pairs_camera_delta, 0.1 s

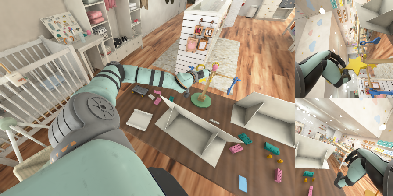R 589 310 323, 32 9 94, 82 -52 -23, 23, tips 14 15 91, 13 64 91, 5 36 62. L 293 -135 642, 32 -31 90, -87 27 41, 0, tips 15 -28 90, 17 -45 91, 6 -38 53. Base. Head 52 46. Camera 747, -3 -68 -74

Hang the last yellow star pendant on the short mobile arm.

R: position x=+0 y=+0 z=+0 rotation rx=+0.1 ry=+0.0 rz=+0.0 grip=+1 thumb thumb_x=+0 thumb_y=+0 thumb_z=+0 index index_x=+0 index_y=+0 index_z=+0 middle middle_x=+0 middle_y=+0 middle_z=+0 | L: position x=+37 y=+27 z=+18 rotation rx=+5.8 ry=+0.6 rz=+14.1 grip=-1 thumb thumb_x=+1 thumb_y=-4 thumb_z=-2 index index_x=+0 index_y=+3 index_z=-2 middle middle_x=+0 middle_y=+0 middle_z=+0 | base forward=+0 left=+0 turn_left=+0.0
